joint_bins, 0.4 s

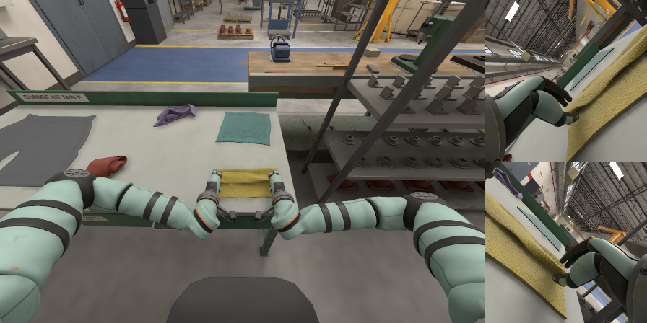R joints 56 45 -86 120 12 -106 136, 481 -108 238, 57 0 -82, 82 0 57, 22, tips 13 22 104, 18 56 105, 3 56 105. L joints 68 42 -98 119 22 -112 150, 481 92 238, 57 0 -82, -82 0 -57, 22, tips 13 -22 105, 18 -57 105, 3 -57 105. Torso joints 245. Base. Head 0 42. Camera 141 0 752, 65 0 -76, 0 -100 0

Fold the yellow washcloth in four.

121 131 133 145 135 113 126 79 128 126 128 128 130 128 128 130 128 115 131 140 146 131 112 121 78 128 130 128 128 127 128 128 126 128 128 128 128 128 128 128
